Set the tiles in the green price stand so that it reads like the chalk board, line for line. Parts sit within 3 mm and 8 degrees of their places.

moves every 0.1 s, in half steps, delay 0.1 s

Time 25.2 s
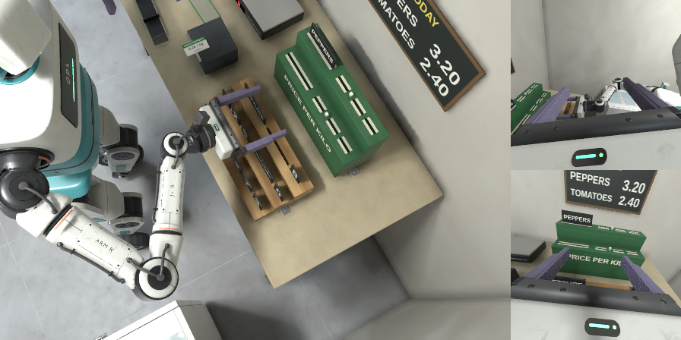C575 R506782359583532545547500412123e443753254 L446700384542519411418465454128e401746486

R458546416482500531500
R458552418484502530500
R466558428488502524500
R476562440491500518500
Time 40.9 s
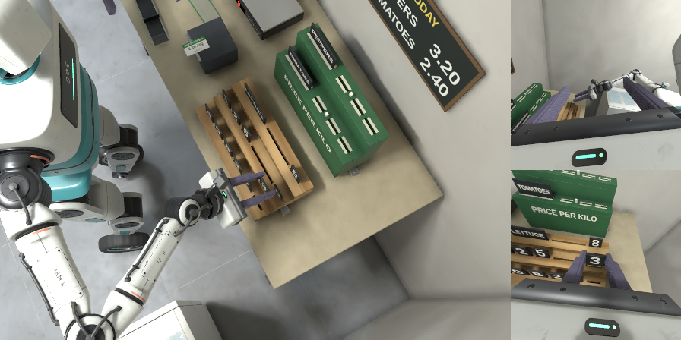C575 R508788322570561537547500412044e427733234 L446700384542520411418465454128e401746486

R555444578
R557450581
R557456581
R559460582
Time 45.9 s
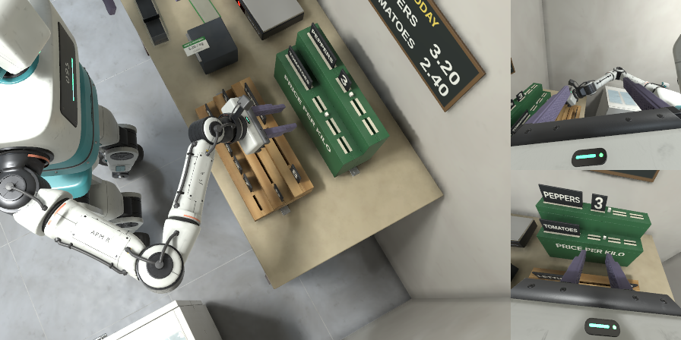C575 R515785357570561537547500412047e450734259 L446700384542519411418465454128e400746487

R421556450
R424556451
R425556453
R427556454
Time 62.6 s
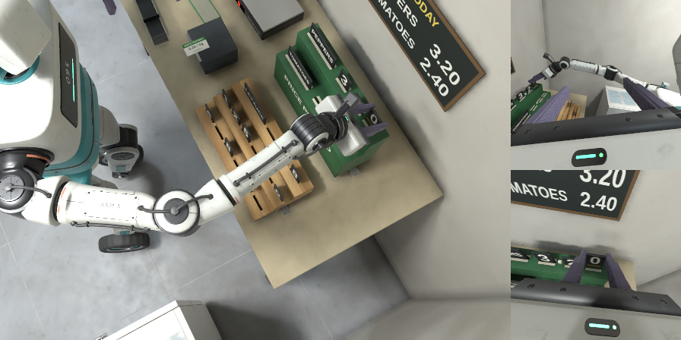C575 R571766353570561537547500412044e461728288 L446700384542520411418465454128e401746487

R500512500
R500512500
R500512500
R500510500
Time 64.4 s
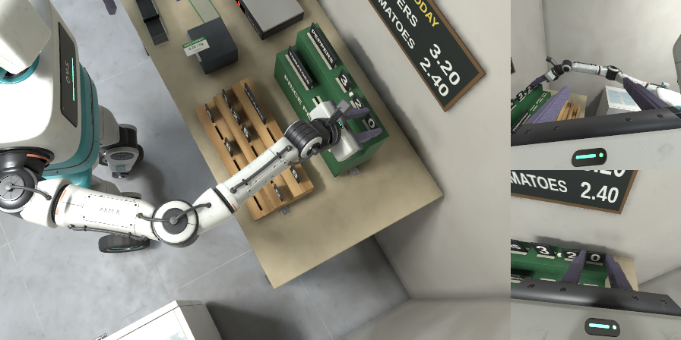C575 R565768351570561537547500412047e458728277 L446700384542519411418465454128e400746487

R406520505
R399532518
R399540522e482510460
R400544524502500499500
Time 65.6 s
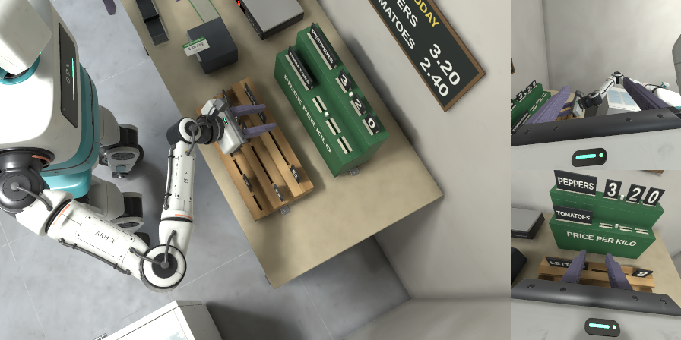C575 R501793364572558538547500412047e452746265 L446700384542520411418465454128e401746486

R416548525500500500500
R429544523
R446540518
R467534514
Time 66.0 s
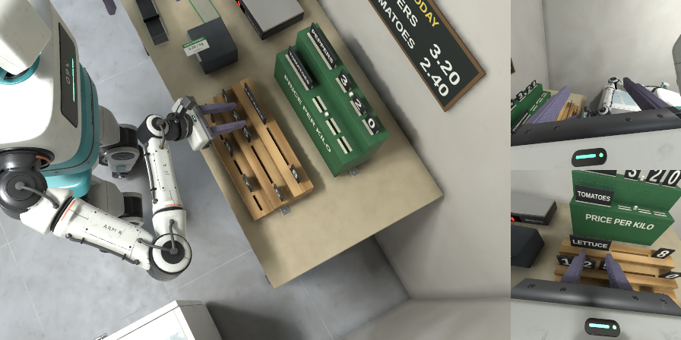C575 R484803370572558538547500412047e452756272 L446700384542520411418465454128e401746486

R492522511
R505512506
R504506503
hold
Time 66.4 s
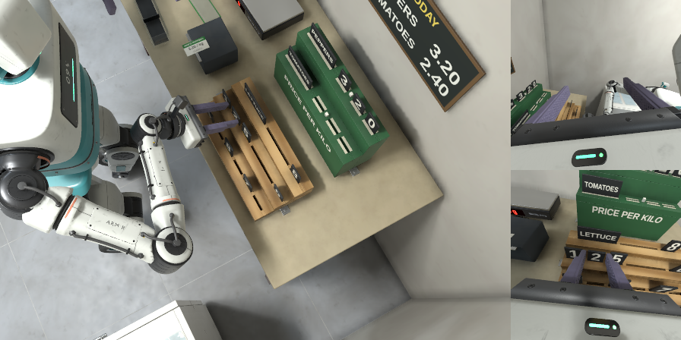C575 R482807371572558538547500412047e451758273 L446700384542520411418465454128e401746486

hold
R502500499
R504502498
R506504499
R508506503
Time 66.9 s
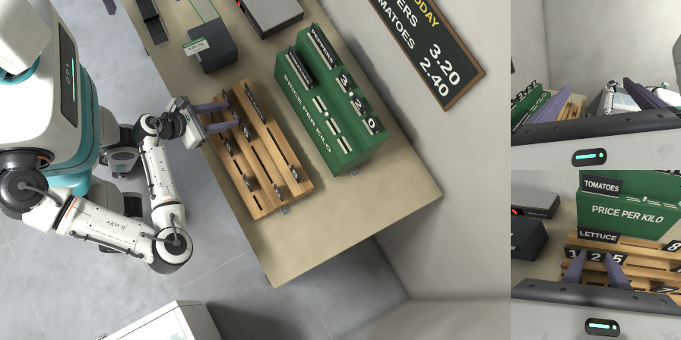C575 R483807371572558538547500412047e451758273 L446700384542520411418465454128e401746487

R507506505
R507506505
R508506503
R508508503
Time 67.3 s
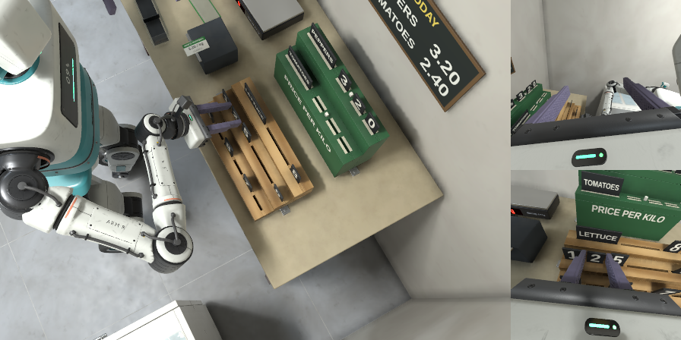C575 R484809372572558538547500412047e451758274 L446700384542520411418465454128e401746487

R507508505
R507506505
R509506504
hold
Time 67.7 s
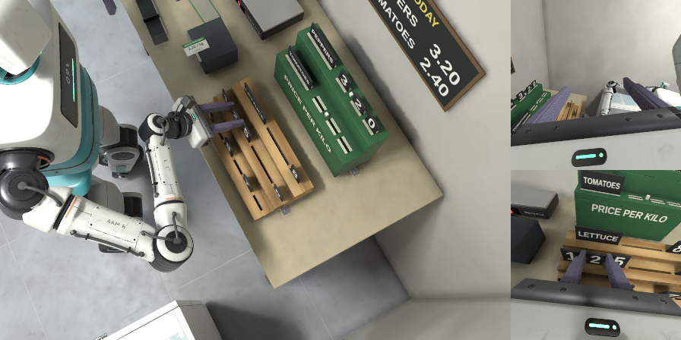C575 R486810373572558538547500412047e452759275 L446700384542520411418465454128e401746487

R503502501
hold
R500500500
hold
R500500500500500500486
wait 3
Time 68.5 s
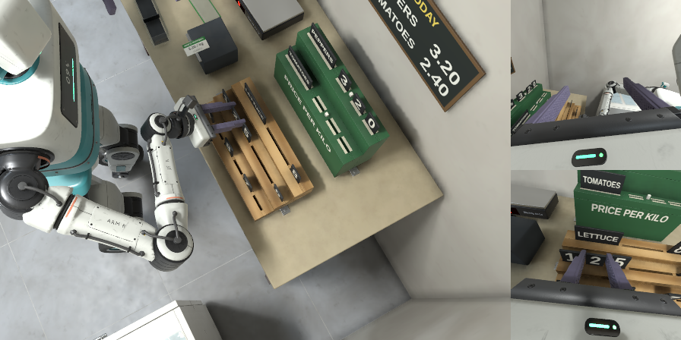C575 R487811373572558538547500412047e452759275 L446700384542520411418465454128e401746487

hold
hold
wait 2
R500486500
R500472500
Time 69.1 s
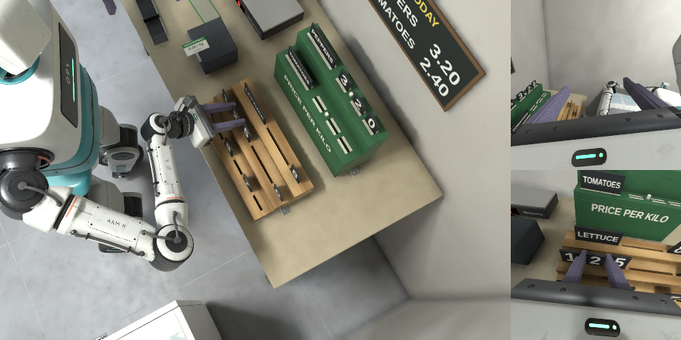C575 R487810373572558538547500412044e452758275 L446700384542520411418465454128e401746487

R500456500
R503440501
R513424503
R525414501
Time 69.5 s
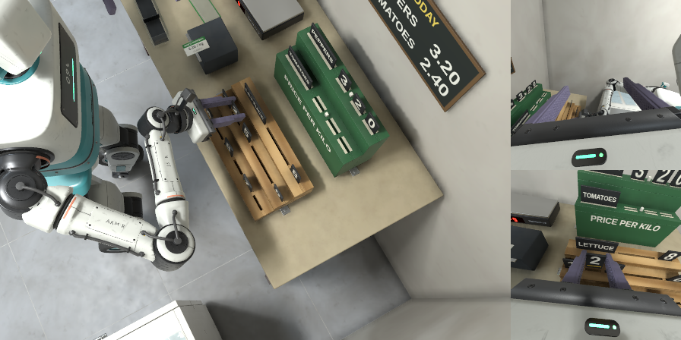C575 R488797373572558538547500412044e454752274 L446700384542520411418465454128e401746487

R545420500
R563432497
R579450496
R589464493
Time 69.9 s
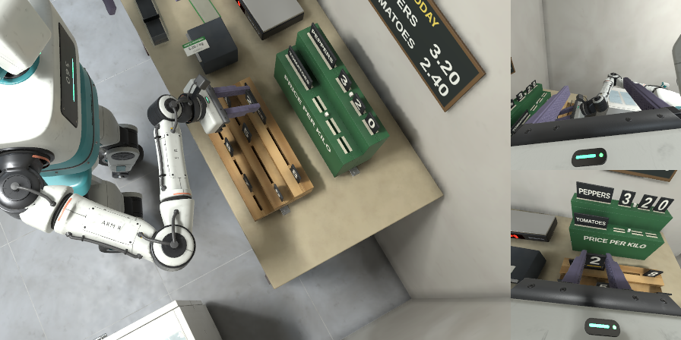C575 R501782373572558538547500412044e456741272 L446700384542519411418465454128e401746487

R593476493
R596484494
R595492497
R594496499
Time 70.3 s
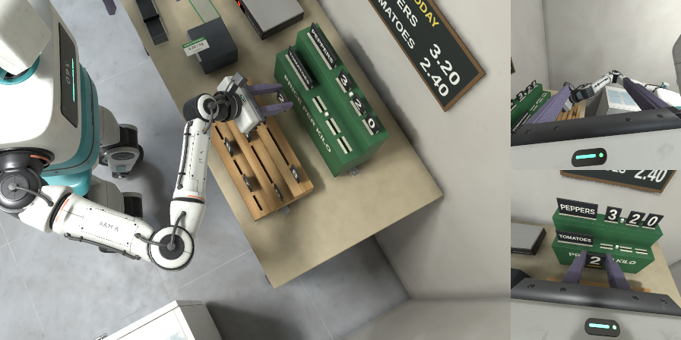C575 R522778372572558538547500412044e456738273 L446700384542520411418465454128e401746487

R588500505
R579504509
R563510513
R545516513
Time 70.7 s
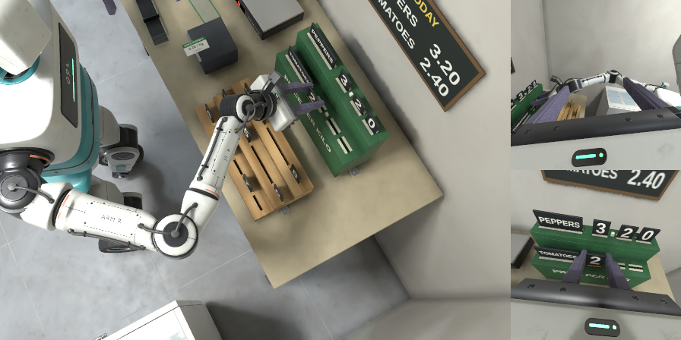C575 R540778373572558538547500412044e459737280 L446700384542520411418465454128e401746487

R522518509
R508514503
R501508502
hold
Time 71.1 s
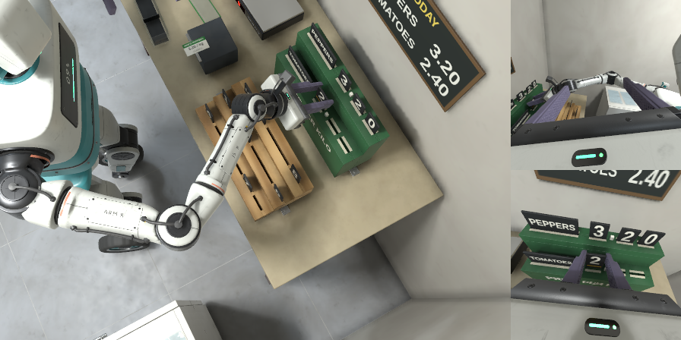C575 R543781375572558538547500412044e459738282 L446700384542520411418465454128e401746487

hold
hold
R499504498
R499506498
R500510500
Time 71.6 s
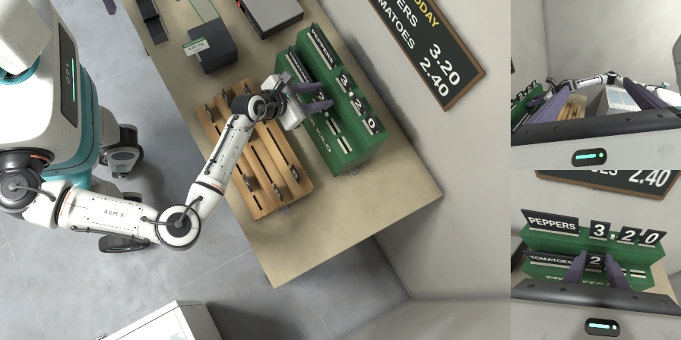C575 R543782375572558538547500412044e459739282 L446700384542520411418465454128e401746487

R500510500
R500510500
R500510500
R500512500
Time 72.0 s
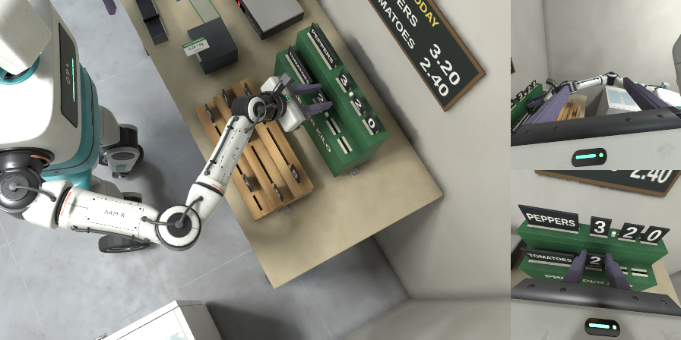C575 R543785375572558538547500412044e459740283 L446700384542520411418465454128e401746487

R500512500
R500512500
R500510500
R500510500
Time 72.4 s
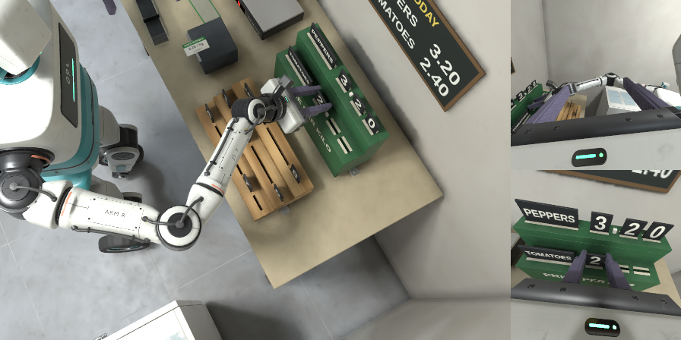C575 R543787375572558538547500412044e459741283 L446700384542520411418465454128e401746486

R500508500
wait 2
R500502500500500500510
R500502500500500500503
R496498497
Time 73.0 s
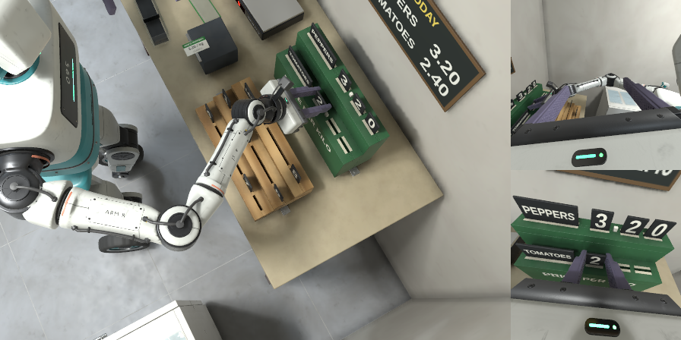C575 R543788375572558538547500412044e459742283 L446700384542520411418465454128e401746487

R484488490e500486487
R467478483
R446478482
R428490482
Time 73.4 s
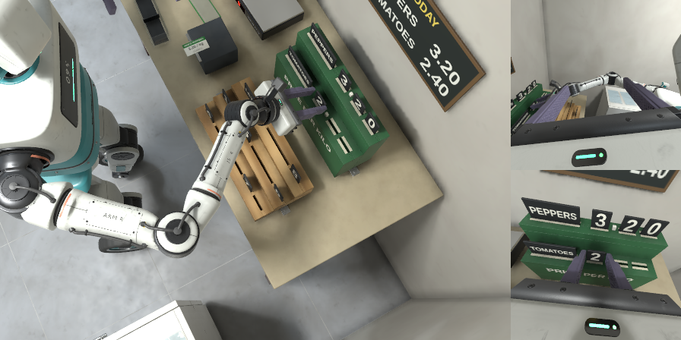C575 R535785372572558538547500412047e457740277 L446700384542520411418465454128e401746486

R412506491498500501500
R402522496
R397530501499500503500
R399534504
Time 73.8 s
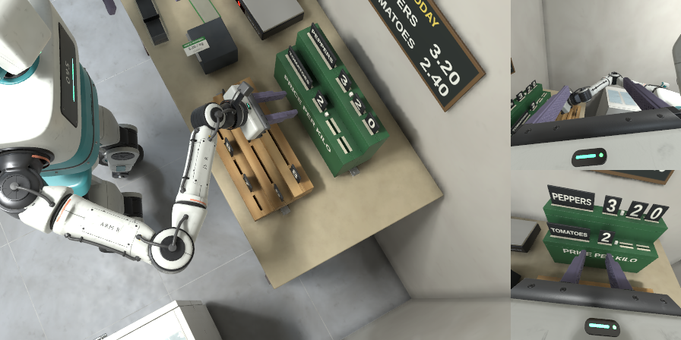C575 R514788370572558538547500412047e455743271 L446700384542520411418465454128e401746487

R400536506499500503500
R401538508497500504500
R399538509497500504500
R402538509
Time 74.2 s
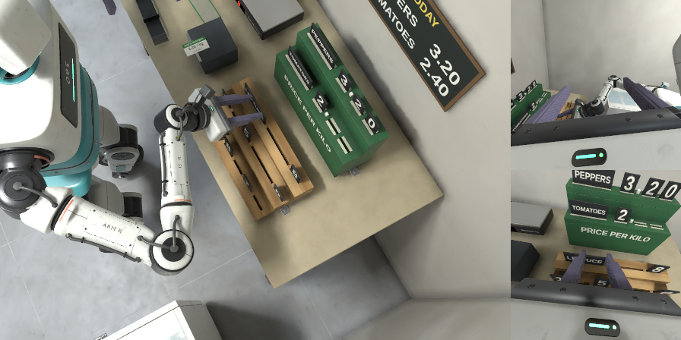C575 R492796372571560537547500412047e454750272 L446700384542520411418465454128e401746487

R402540509499500503500
R405540508
R412540509
R421538508
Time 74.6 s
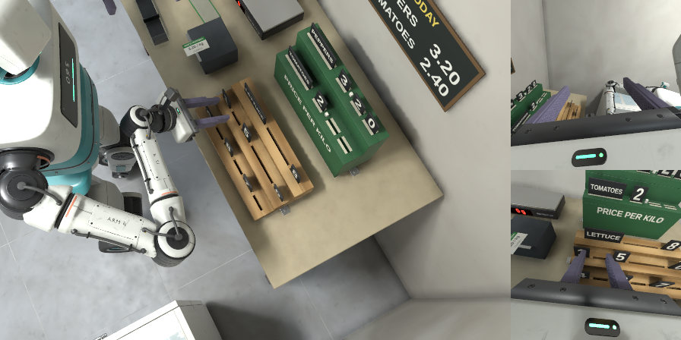C575 R471804373570561537547500412047e452760279 L446700384542520411418465454128e401746487

R441536507
R463532507
R488524506
R503514505
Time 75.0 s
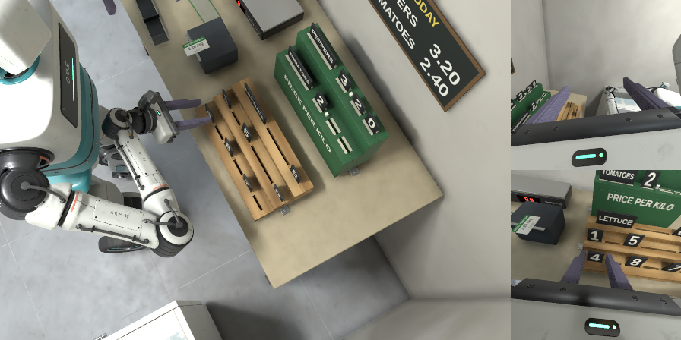C575 R462811375570561537547500412047e450767284 L446700384542520411418465454128e401746487

R505506502
hold
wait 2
R502500499
R505502497
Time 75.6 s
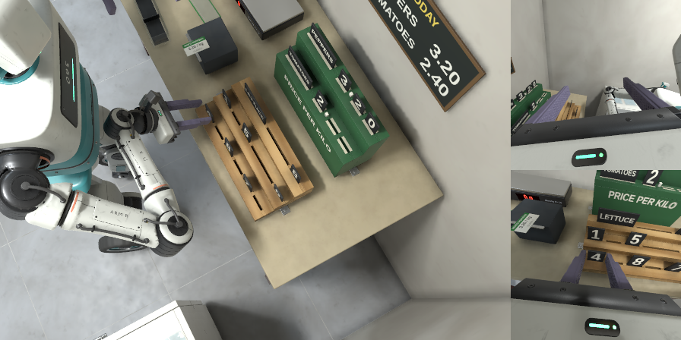C575 R463812375570561537547500412047e450767283 L446700384542520411418465454128e401746487

R506504499
R508506503
R507508505
R507508505
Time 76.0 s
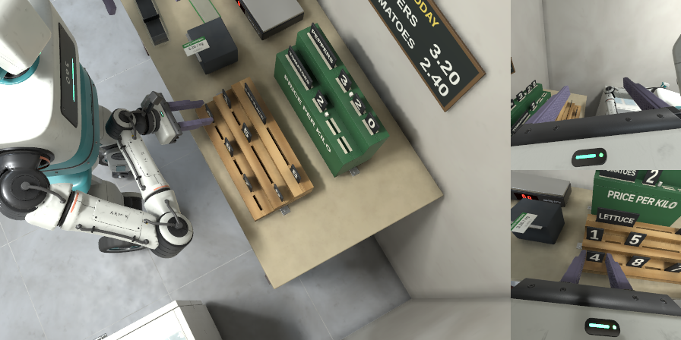C575 R465813375570561537547500412047e450767283 L446700384542520411418465454128e401746487

R506506504
R508506503
R509508504
R509508504
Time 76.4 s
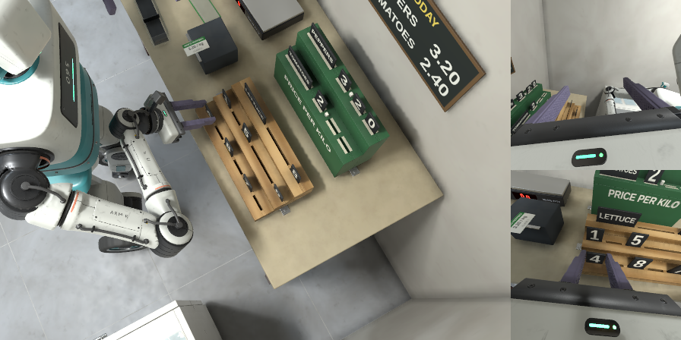C575 R466814376570561537547500412047e450767283 L446700384542520411418465454128e401746487

R506506504
R504504503
hold
hold
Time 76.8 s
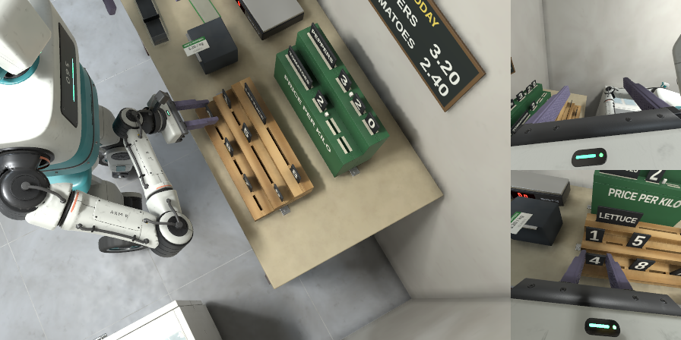C575 R468816377570561537547500412047e450767283 L446700384542520411418465454128e401746487

hold
R500500500498500501486
hold
hold
hold
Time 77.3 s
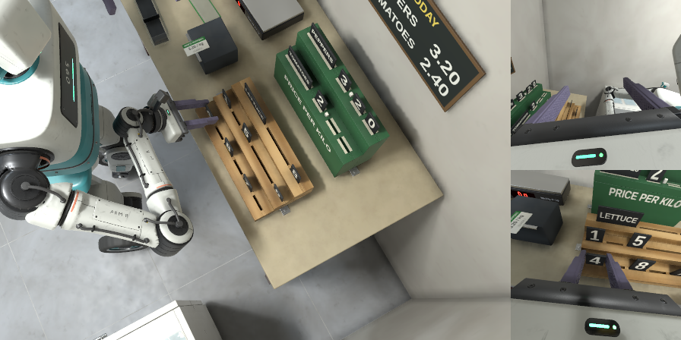C575 R468816377570562537547499412044e450767284 L446700384542520411418465454128e401746487

hold
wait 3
R500486500
R500468500
R502450499
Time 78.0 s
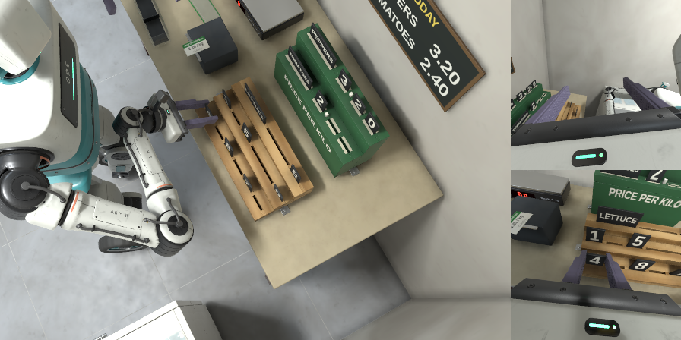C575 R468813377570562537547500412044e451765284 L446700384542520411418465454128e401746487

R504434500
R514418497
R527408495
R548412489
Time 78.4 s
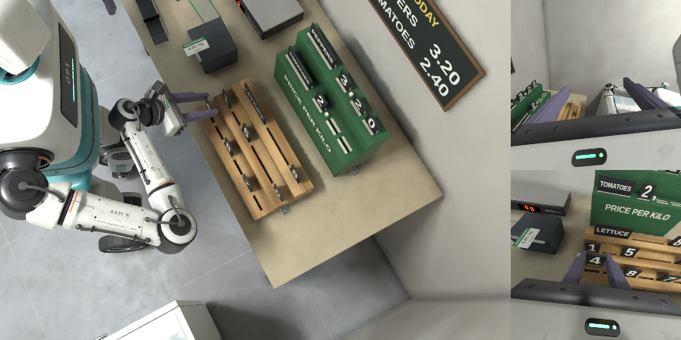C575 R470798377570562537547500412044e455757283 L446700384542519411418465454128e401746487

R570426483
R584444475
R591458472502500499500
R596468469
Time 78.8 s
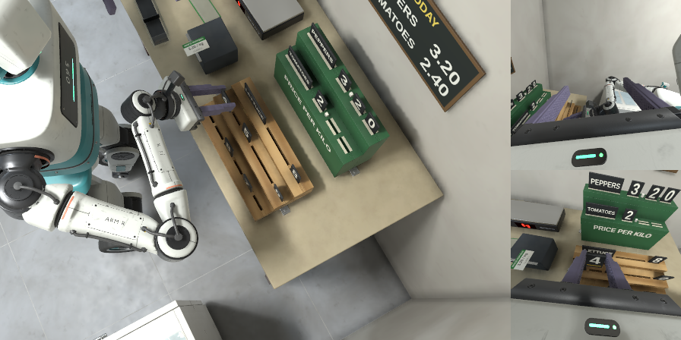C575 R486783372570562537547500412044e455746273 L446700384542519411418465454128e401746487

R601478469
R601484469
R601488469
R602494471
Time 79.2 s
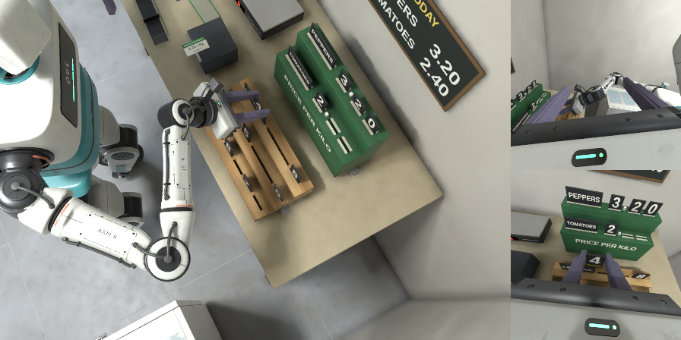C575 R508778366570562537547500412044e453741266 L446700384542520411418465454128e401746487

R602496471
R604498474
R603502477
R596504485
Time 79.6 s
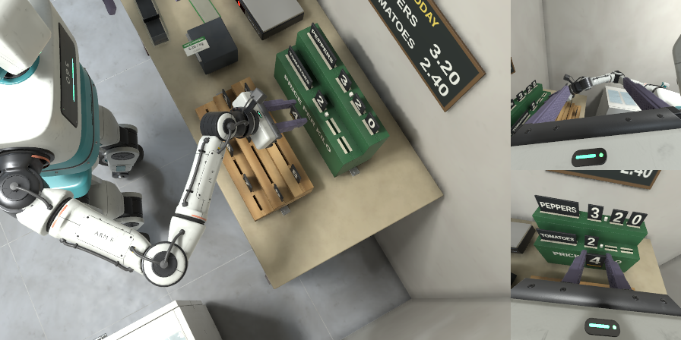C575 R531778359570562537547500412044e454739266 L446700384542520411418465454128e401746487

R588506491
R570510501
R550514506
R526516507
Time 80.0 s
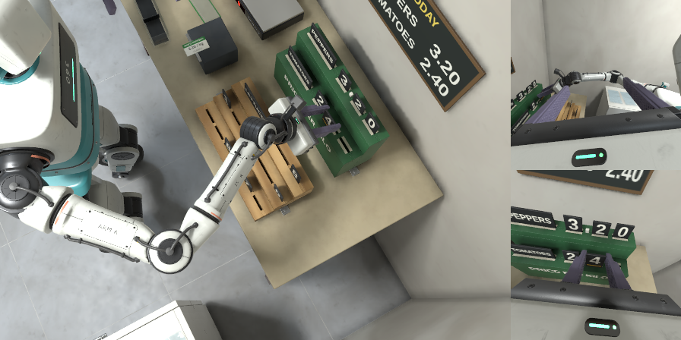C575 R549779358570561537547500412044e457739274 L446700384542520411418465454128e401746487

R507516505
R499510503
R500504500
hold
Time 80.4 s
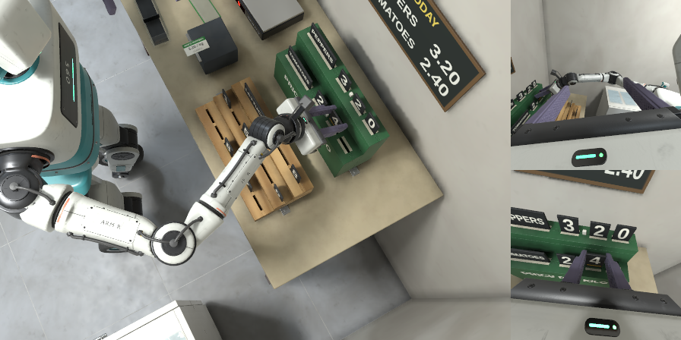C575 R551782359570561537547500412044e457740275 L446700384542520411418465454128e401746487

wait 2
R500502500
R500506500
R500510500
R500512500
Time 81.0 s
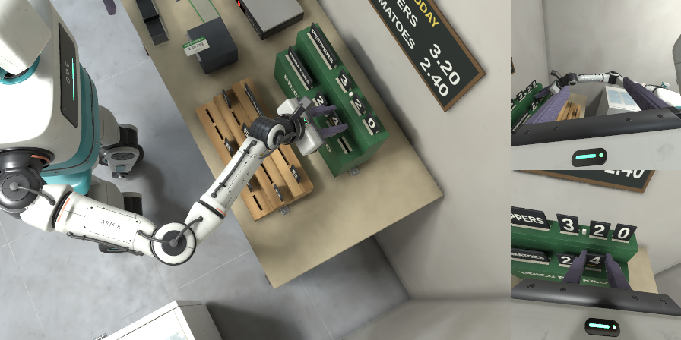C575 R551782359570561537547500412044e457741275 L446700384542520411418465454128e401746487

R500512500
R500510500
R501510502
R500512500
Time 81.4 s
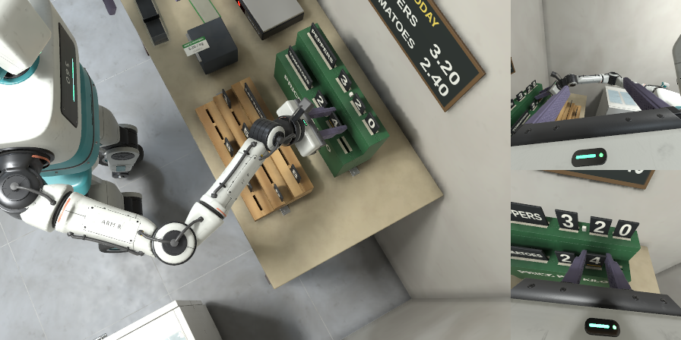C575 R551785359570561537547500412044e457742275 L446700384542520411418465454128e401746487

R500512500
R500512500
R500510500
hold
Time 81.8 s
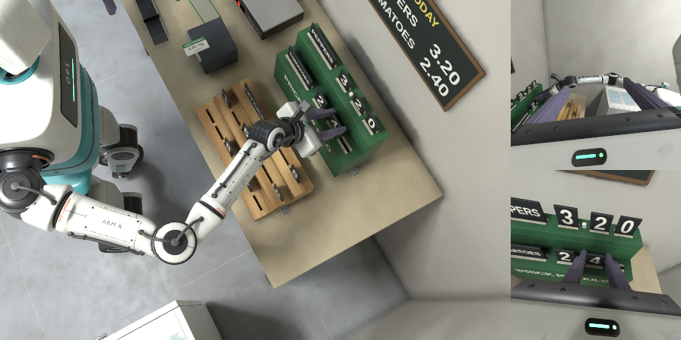C575 R551788359570561537547500412044e456743276 L446700384542520411418465454128e401746487

hold
R500500500500500500510
R500500500500500500503
hold
R491492496
R476480488
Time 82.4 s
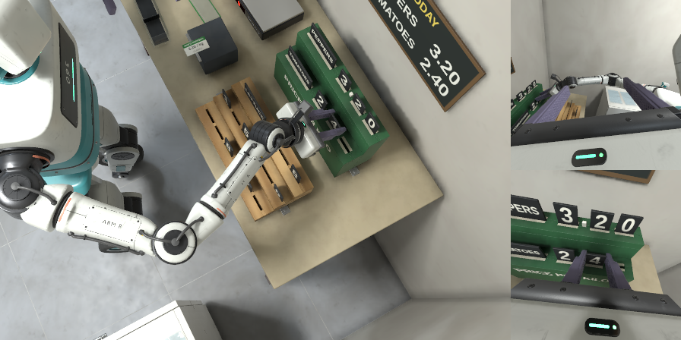C575 R551788359570561537547500412047e456743275 L446700384542520411418465454128e401746487

R460476473
R443482459
R435500443
R432520431502500499500
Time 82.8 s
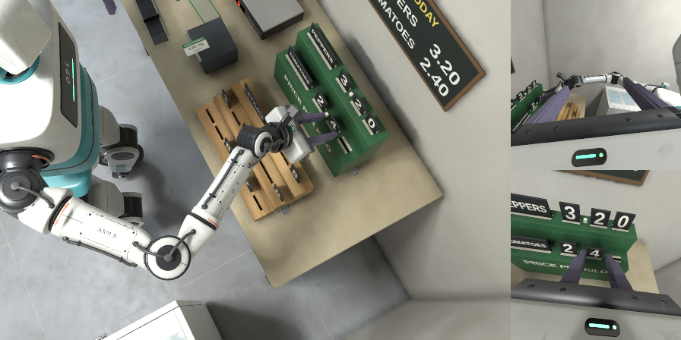C575 R541784352570561537547500412047e451742262 L446700384542519411418465454128e401746486

R431534425
R433540424501498497500
R434544423503500496500
R437548424
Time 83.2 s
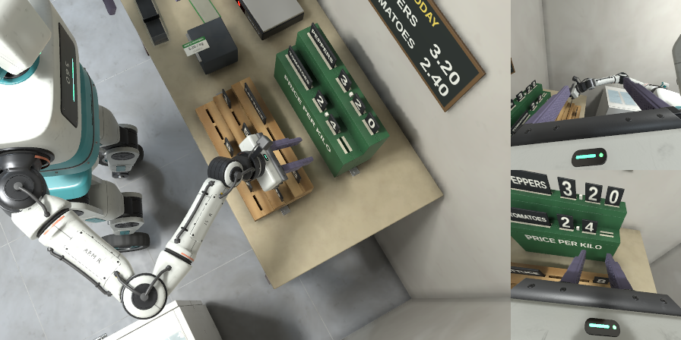C575 R526791335571559538547499412047e436745244 L446700384542519411418465454128e401746486

R441548429502500499500
R446546433
R457544446
R472542463
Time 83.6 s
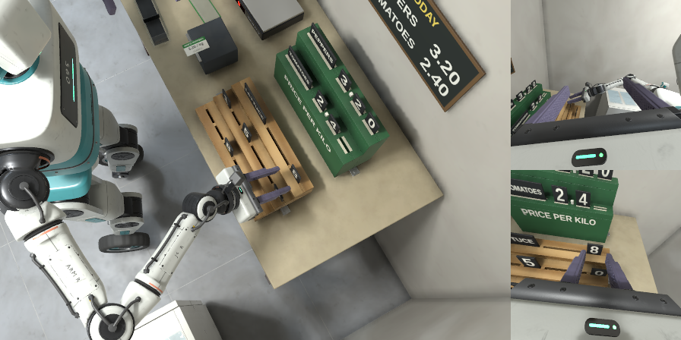C575 R513801320572558538546500411047e422745233 L446700384542519411418465454128e401746486

R488532481
R502520495
R507510501
R504504503
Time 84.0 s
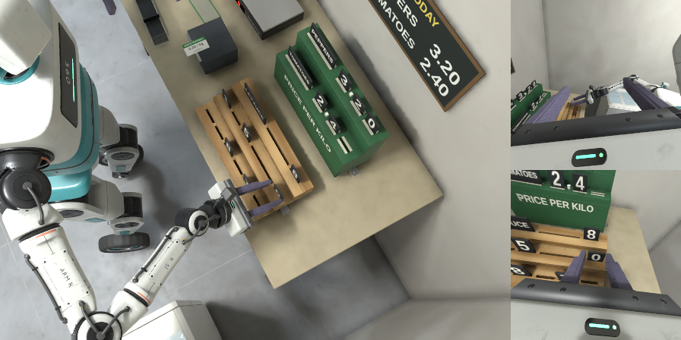C575 R511807316572558538547500412047e420747232 L446700384542520411418465454128e401746487

hold
hold
R500500500
R501502497
R501504497499498498500
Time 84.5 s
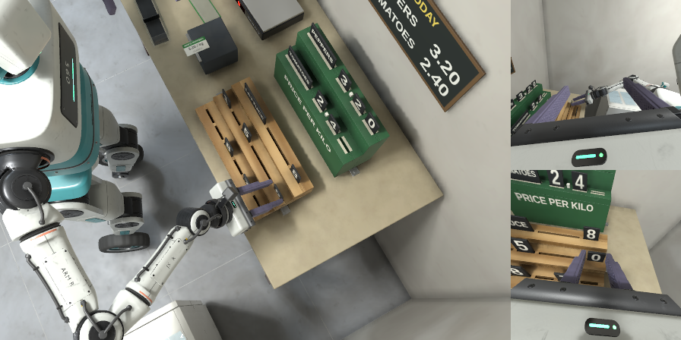C575 R511807316572558538547500412047e421747232 L446700384542520411418465454128e401746487

R504506498
R507506501500500500500
R509506504
R508506507
